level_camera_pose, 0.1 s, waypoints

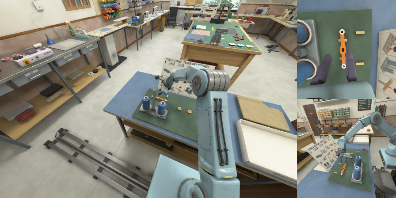R 100 560 607, -43 88 21, 25 -11 96, 36. Base. Head 23 48. Camera 676, 0 74 67, 100 0 0
R525640402457588521525489596036 B500500500 E500500

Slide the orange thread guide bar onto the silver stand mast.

R529651401445580524539499592036 E499500
